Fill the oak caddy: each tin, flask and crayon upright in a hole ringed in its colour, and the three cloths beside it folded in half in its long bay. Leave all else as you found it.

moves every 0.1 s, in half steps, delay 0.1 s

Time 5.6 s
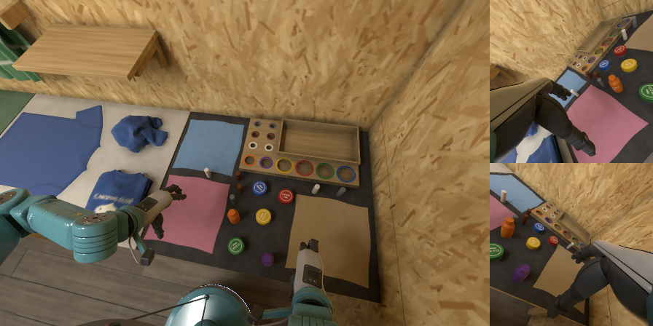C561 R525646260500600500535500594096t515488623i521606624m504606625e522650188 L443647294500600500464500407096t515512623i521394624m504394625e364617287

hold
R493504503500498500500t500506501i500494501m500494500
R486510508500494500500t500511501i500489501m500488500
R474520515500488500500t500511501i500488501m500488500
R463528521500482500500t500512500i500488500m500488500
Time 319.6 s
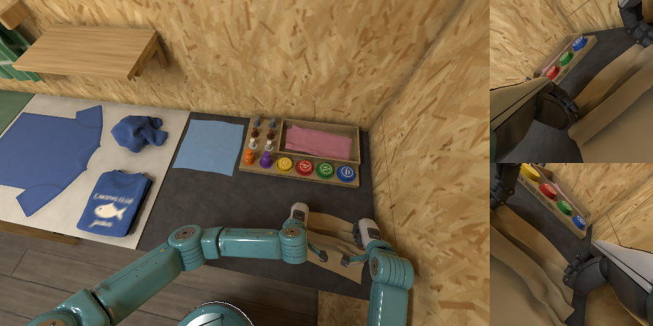C561 R581693288503600504527495596000t516542621i520555623m504554622e556659195 L535692301501600506471506404000t515457622i520444624m504446623e454658275

R500502500503500499500 Lt503481491i500515494
R499504502t502518492i498486494m500495499 Lm500504499
Rt502518492i498486494 Lt502480491
Ri498485494 Lt502480491i498515494
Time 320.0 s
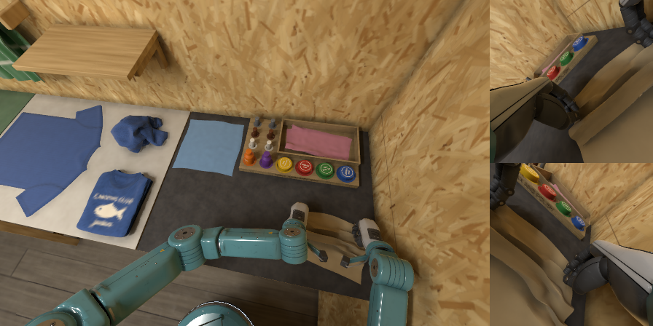C561 R581692289503600506527494596000t515542622i521554624m504552623e556659194 L535692301501600506471506404000t516457622i522445624m504448623e454658275

Rt503519492m501495498 Li498516494m501503499
Lm501504498
Rt503520491i500485493 Lt502479490i498516493
R503504499i500484493m500494498
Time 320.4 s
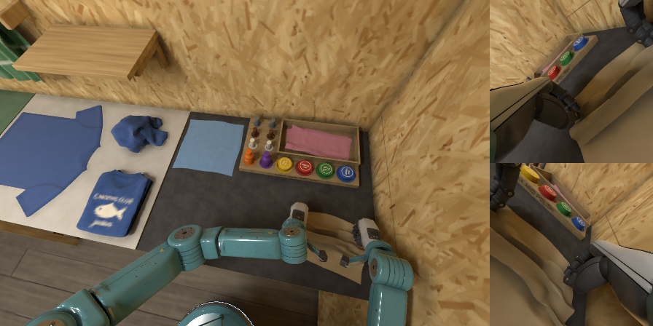C561 R581692289503600506527494596000t514542622i520553624m504551623e555659194 L535692301501600506471506404000t517456622i524446625m505448623e454658275

hold
Rt503520491
Rt503521491
hold
R500502500i498484493m501494497 L501500498
R500498500t503521490 L501496498
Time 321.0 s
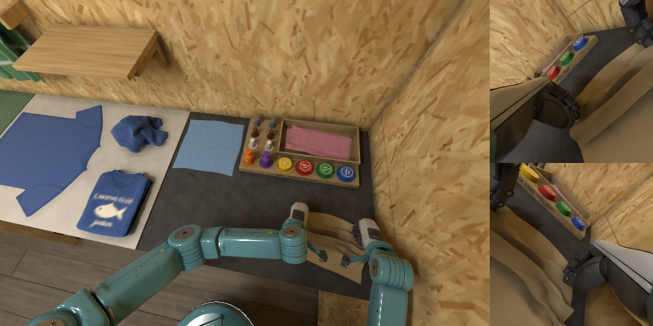C561 R581692289504600506527494596000t515542622i522553625m504551624e556659194 L535692301501600506471506404000t517456622i524446625m505448623e454658275

R500492500 L502492501
R500486500t502521490 L502486501
R499478502 L500480500503500499500
R501474503504502500500 L500474500504502498500
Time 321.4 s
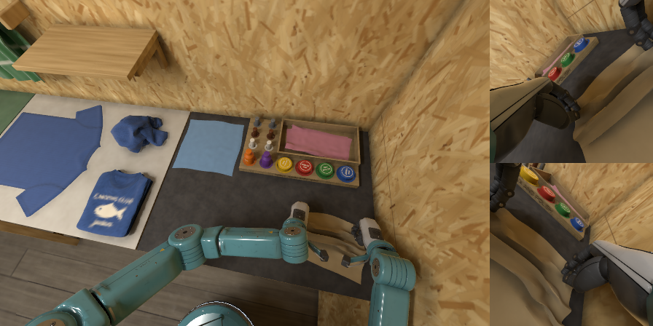C561 R581690288503600505527494596000t516543622i525551625m504550624e556659195 L535690301501600506471506404000t517456622i524446625m505448623e455657275

R501472503507502500500 L499470502506502499500
R501472503506502499500 L499470502506502499500
R500470504506504499500 L500470500507502497500
R500468504507504500500 L501470503507502497500
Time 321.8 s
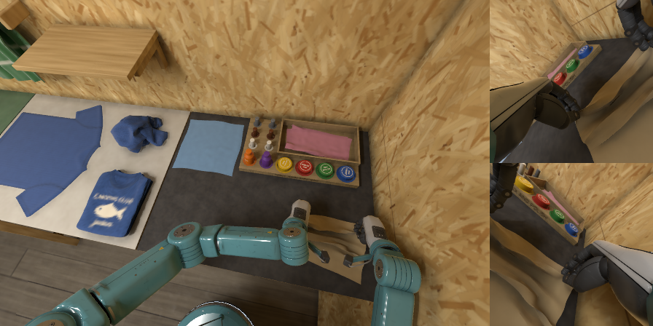C561 R581684289504599509528490595000t516543622i525551625m504550624e557658194 L535684301503599510470510405000t517456622i524446625m505448623e455656276

R500470504508502498500 L501470503507502497500
R500470504508502498500 L499470502507502497500
R500470504508504498500 L498468503508502498500e497486512
R500470504508504498500 L498470503508502498500
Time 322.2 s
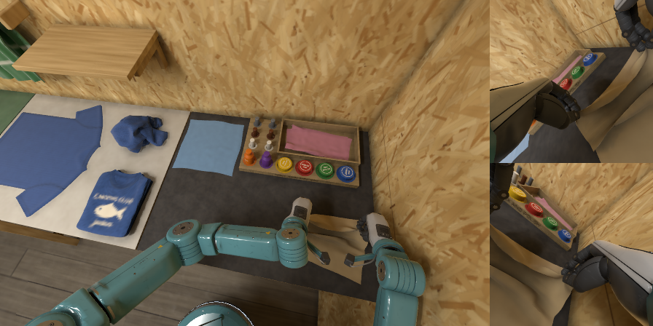C561 R581677291506599516531483594000t516543622i525551625m504550624e557657194 L535676302505599516468517407000t517456622i524446625m505448623e454654279

R501482503 L500482500
L500494500501500498500
hold
hold
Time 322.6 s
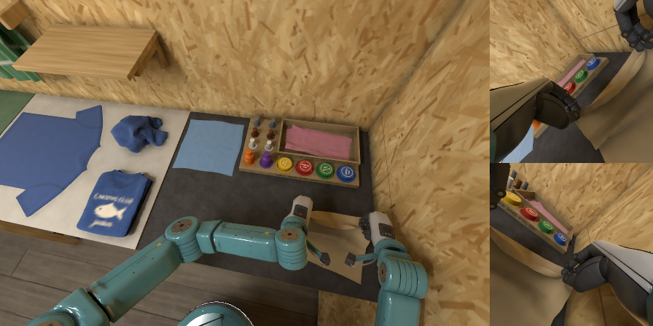C561 R581674291506598518532481593000t516543622i525551625m504550624e558657194 L535674302506598518468519407000t517456622i524446625m505448623e454653279

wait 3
R500484504503500499500 L500486507503500499500
R499470509507502497500 L500470514507500497500
R499462513509502496500 L499462516509502496500
R499462513509502496500 L499464516509502496500
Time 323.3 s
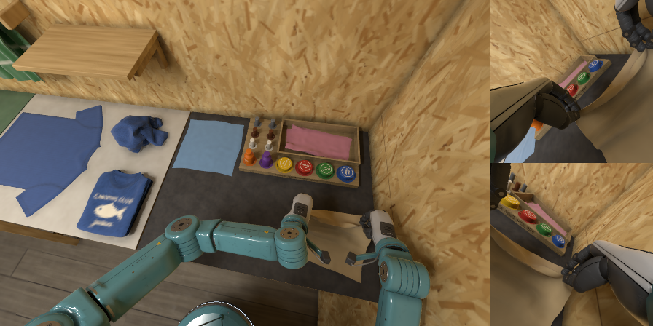C561 R581671292507598520532479592000t516543622i525551625m504550624e558656195 L535671304507598520468521408000t517456622i524446625m505448623e454652280

R500462512509502496500t502522490 L500462519509502496500
R500462512509504496500 L501462517509502496500
R499462513509504496500 L501462517508504498500
R498460515509502496500m500493497 L500462519509504496500
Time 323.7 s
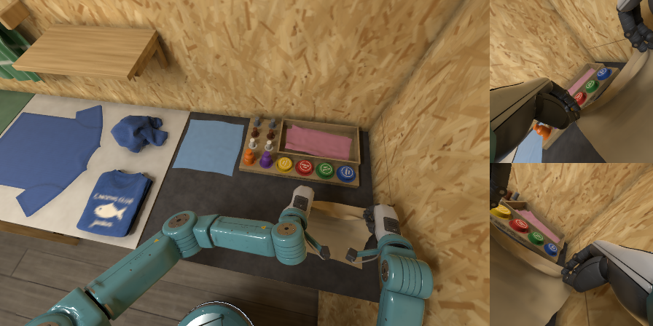C561 R581663295510596526533472590000t516543623i525551625m504550624e558655196 L535663308510596527467528410000t516456622i524446625m505448623e453649282

R498460515509502496500i494485493 L501462522509502496500
R498460515509504496500 L501460522509502496500
R499460516509504496500 L502458523510504495500e493476515
R499458516512504496500t502522490 L501458524512504496500e492476516
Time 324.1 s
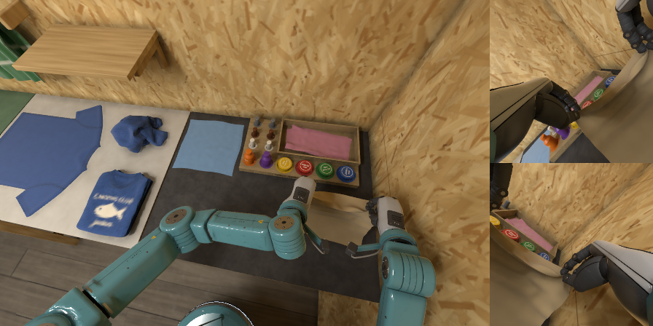C561 R581654298513594533534465587000t516543623i527550624m503549624e557652199 L535654312513594533466535413000t516456622i524447625m505448623e453645285

R498460515512504496500 L501458524512504496500
R499460516510504495500e503484511 L499462523509504496500
R499460516509504496500i492486494e510476506 L501460522508504495500
R499464513509502496500e512474503 L500462519508502495500
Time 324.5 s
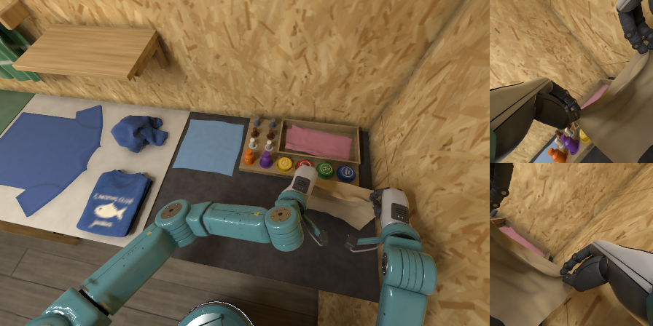C561 R581644303517590540535456583000t516543623i528550625m503549624e558648201 L535644318517590540464544417000t516456622i524447625m505448623e451640288

R499466513508502495500t502523489e507480504 L500466519509502496500
R499468513508502495500i492486493m502493497 L501468517509502496500
R497470512507502497500 L499472516508502495500
R498470511508502498500 L500470514508502495500
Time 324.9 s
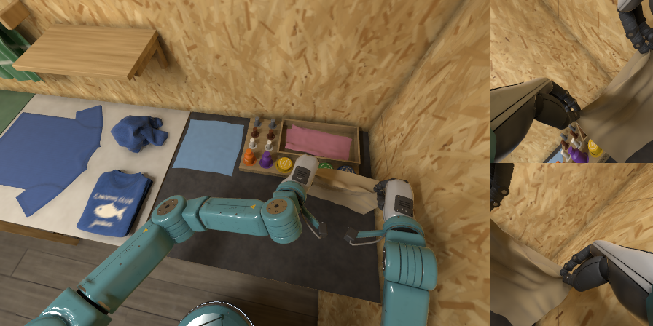C561 R581637306521587545535451579000t516543623i527549625m504549624e558644203 L536637322520587545465550421000t516456622i524447625m505448623e450637290

R499470509508502498500m500493496 L500470514507502497500
R499474509507500497500e506482502 L500474514506500499500
R499476509505500496500e510478499 L499476513507500497500
R500478507505500496500e507482500 L499478509
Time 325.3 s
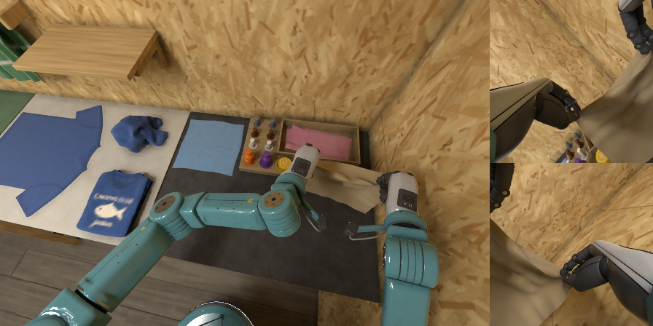C561 R580631308523584549535446577000t516543623i527549625m504549624e559641204 L536631326522584549465554423000t516456622i524447625m505448623e450635290

R500488504e504492500 L498486506504500498500
R499496502 L501496503
R500500500
hold
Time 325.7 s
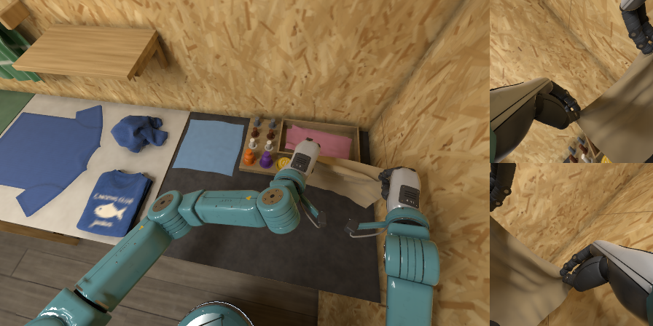C561 R580629309524583550534444576000t516543623i527549625m504549624e559640204 L536629327524583551466556425000t516456622i524447625m505448623e450634291

hold
hold
hold
hold
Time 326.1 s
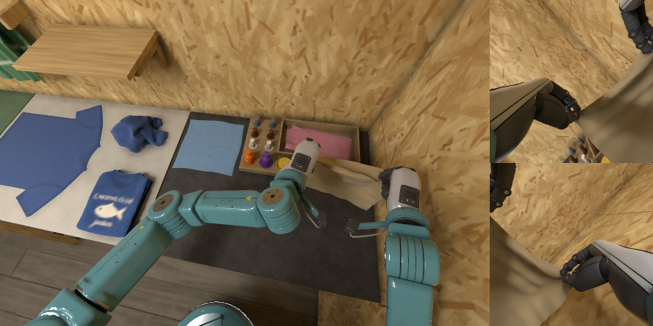C561 R580628309524583551534444576000t516543623i527549625m504549624e559640204 L536629327524583551466556425000t516456622i524447625m505448623e450634291

hold
hold
hold
hold
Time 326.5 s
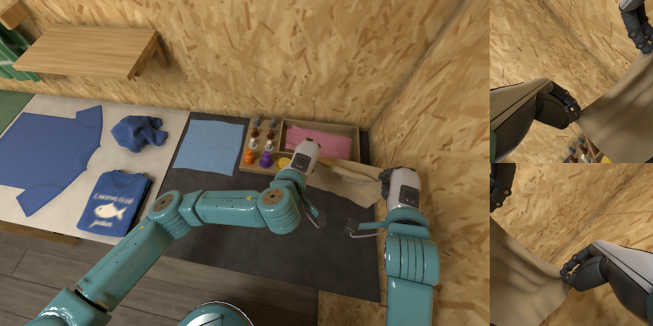C561 R580629309523583551534444576000t516543623i527549625m504549624e559640204 L536629327524583551466556425000t516456622i524447625m505448623e450634291

hold
hold
hold
hold
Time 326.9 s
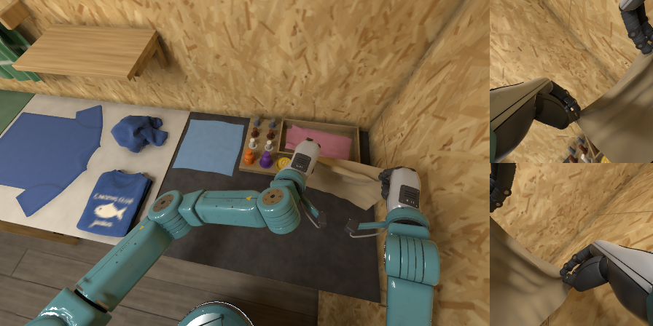C561 R580629309523583551534444576000t516543623i527549625m504549624e559640204 L536629327524583551466556425000t516456622i524447625m505448623e450634291

hold
hold
hold
hold
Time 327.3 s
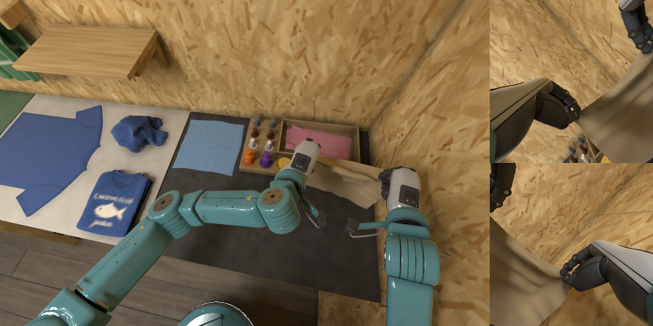C561 R580629309523583551534444576000t516543623i527549625m504549624e559640204 L536629327524583551466556425000t516456622i524447625m505448623e450634291

hold
hold
hold
hold
hold
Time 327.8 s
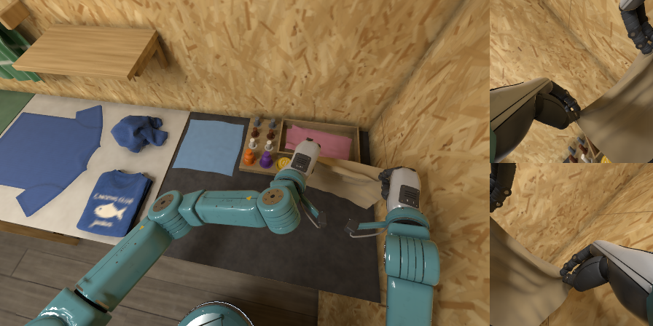C561 R580629309523583551534444576000t516543623i527549625m504549624e559640204 L536629327524583551466556425000t516456622i524447625m505448623e450634291

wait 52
B501500500
B507500504
B520501510
B534502517
B545503523
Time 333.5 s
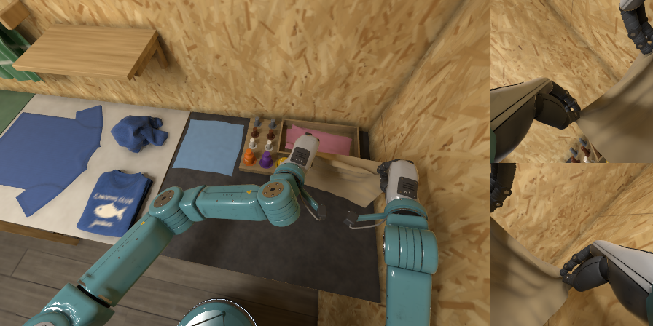C561 R581628319522583551532444576000t516543623i527549625m504549624e563640214 L536628336522583552468556424000t516456622i524447625m505448623e451634298

B553504527
B557505530
B558505530
B555504528
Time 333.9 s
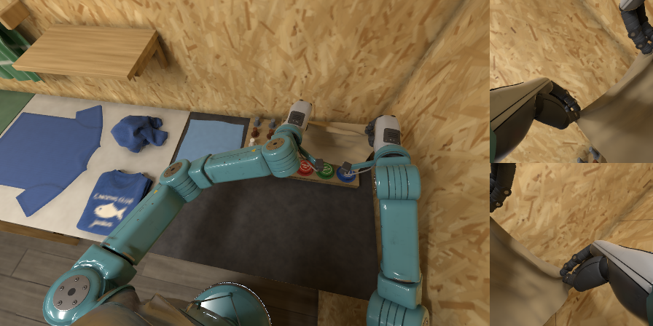C561 R581629348518583553526444579000t516543623i527549625m504549624e570640237 L534629361518583553474556422000t516456622i524447625m505448623e452634313

B548504525
B539503520
L498496496500500500500 B527502514
B513501507
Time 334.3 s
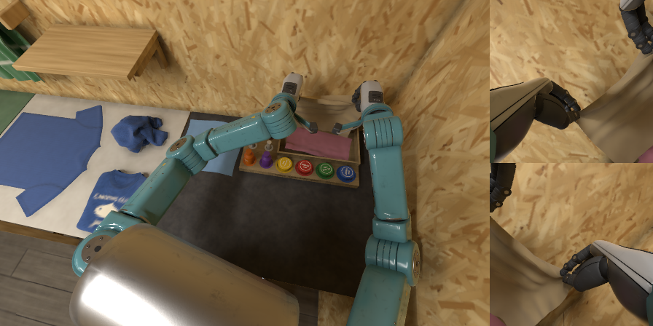C561 R578629377514583554520445581000t516543623i527549625m504549624e577640269 L531629387514583554480556420000t516456622i524447625m505448623e453634335

hold
hold
hold
hold
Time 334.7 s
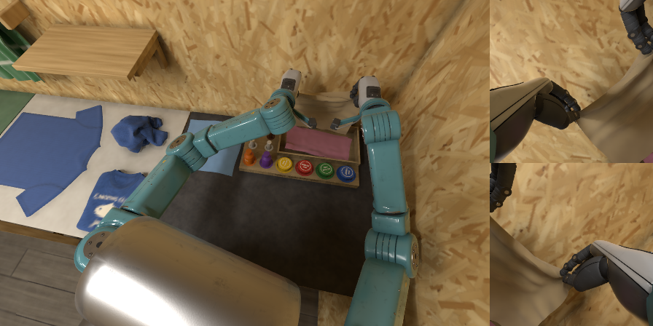C561 R578628377514583554520444581000t516543623i527549625m504549624e577640270 L531628386514583554480556420000t516456622i524447625m505448623e453634335

hold
L500500500
hold
hold
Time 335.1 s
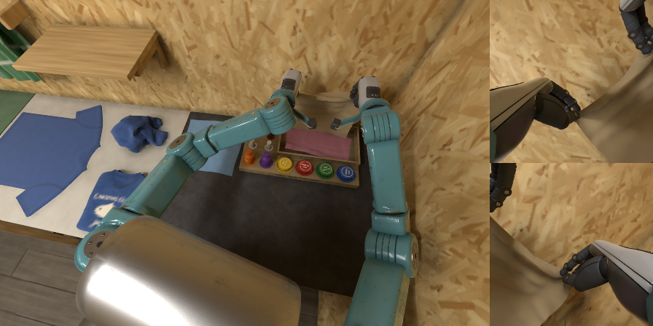C561 R578629377514583554520444581000t516543623i527549625m504549624e577640270 L531628387514583554480556420000t516456622i524447625m505448623e453634335

hold
hold
hold
hold
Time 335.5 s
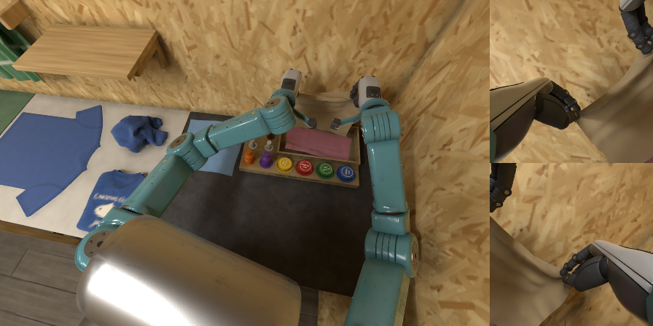C561 R578629377514583554520444581000t516543623i527549625m504549624e577640270 L531629387514583554480556420000t516456622i524447625m505448623e453634335

hold
hold
hold
hold
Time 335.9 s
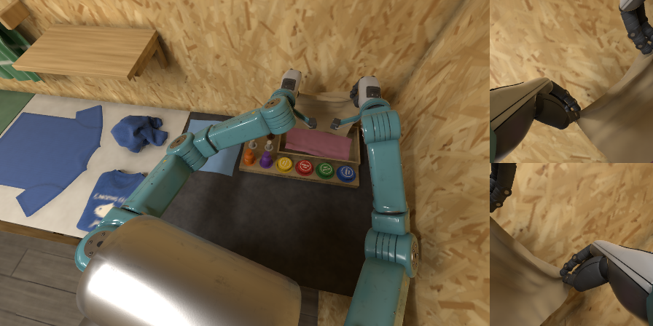C561 R578629377514583554520444581000t516543623i527549625m504549624e577640270 L531629387514583554480556420000t516456622i524447625m505448623e453634335

hold
hold
hold
hold
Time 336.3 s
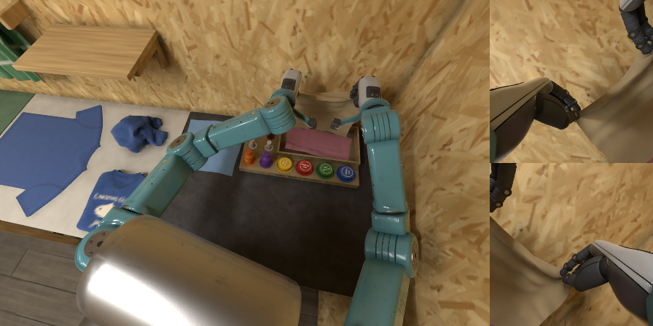C561 R578629377514583554520444581000t516543623i527549625m504549624e577640270 L531629387514583554480556420000t516456622i524447625m505448623e453634335

hold
hold
hold
hold
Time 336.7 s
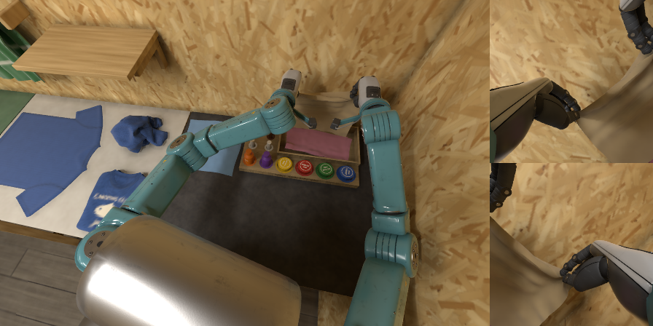C561 R578629377514583554520444581000t516543623i527549625m504549624e577640270 L531629387514583554480556420000t516456622i524447625m505448623e453634335

hold
hold
hold
hold
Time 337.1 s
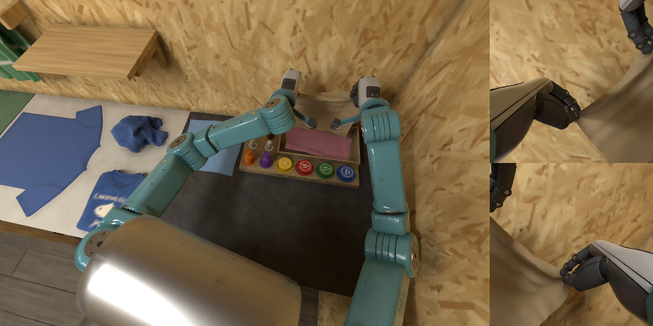C561 R578629377514583554520444581000t516543623i527549625m504549624e577640270 L531629387514583554480556420000t516456622i524447625m505448623e453634335

hold
hold
hold
hold
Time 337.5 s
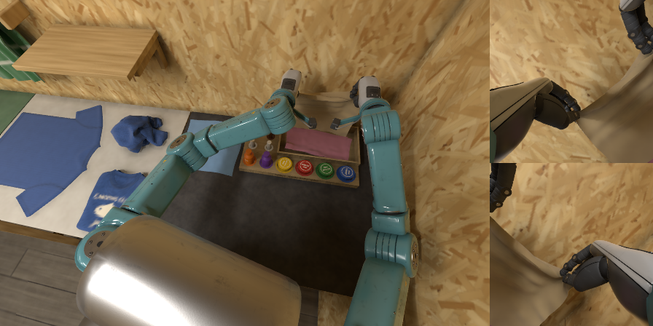C561 R578629377514583554520444581000t516543623i527549625m504549624e577640270 L531629387514583554480556420000t516456622i524447625m505448623e453634335

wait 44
R508502505499502502500 L508502505499502502500
R514502511499506502500 L514502511499506502500
R518504513497506501500 L518504513497506501500
R518504513497506501500 L518504513497506501500
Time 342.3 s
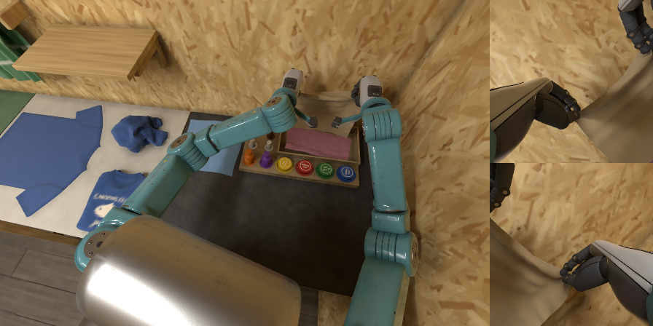C561 R580629379514584553522445581000t516543623i527549625m504549624e576638271 L533629388514583553478555420000t516456622i524447625m505448623e454633335

R518504513500506500500 L519504512497506501500
R516504512500506500500 L514504511498506499500
R511506512497506501500 L511506512498506499500
R510506511497506501500 L509506513
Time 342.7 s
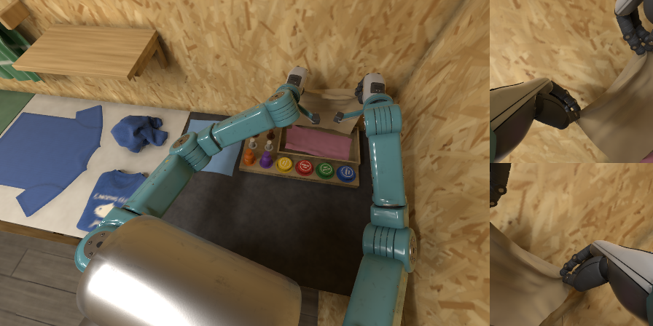C561 R583630381516584551525446580000t516543623i527549625m504549624e575637273 L536630390516584551475554420000t516456622i524447625m505448623e456633335

R510506511 L510506511499504502500
R510508511500504500500 L508508510499504502500
R507510511497504501500 L508510510497504501500
R504510512497504501500 L505510510498504499500
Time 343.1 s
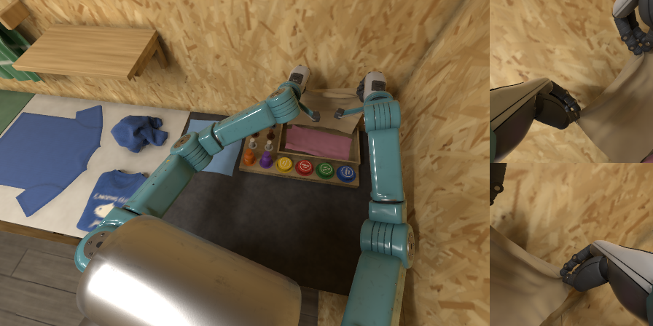C561 R586631383517585550528447580000t516543623i527549625m504549624e573635274 L538631393517585550472553420000t516456622i524447625m505448623e457632334

R505510510499504502500 L505510510498504499500
R506512509500504500500 L504514509
R505512510498504499500 L505514508499502502500
R504514509 L505514508499504502500
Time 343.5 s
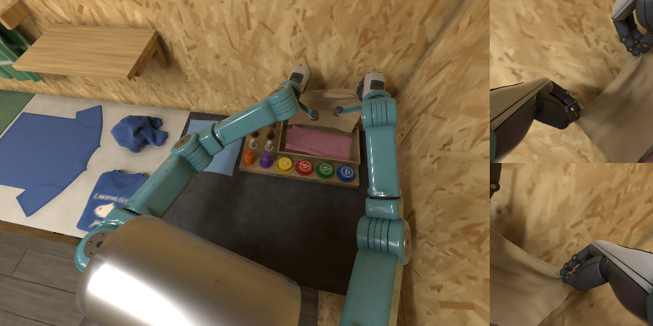C561 R587634386519586548531449580000t516543623i527549625m504549624e571633276 L539634395518586548470551420000t516456622i524447625m505448623e457633334

R504514509499502502500 L504514509
R504516509 L502514508
hold
L499502502498500499500
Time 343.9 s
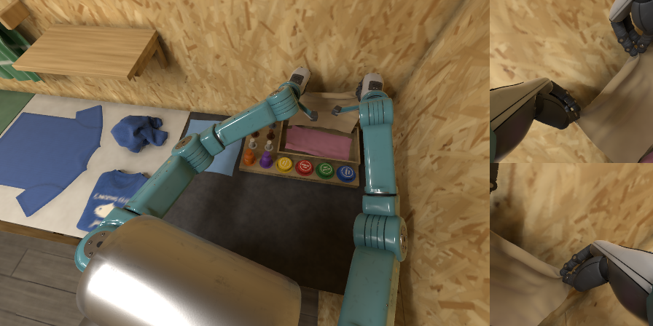C561 R587637388518586547532450580000t516543623i527549625m504549624e569632277 L540637397518586547468551420000t516456622i524447625m505448623e457633334

L500500500
hold
hold
hold
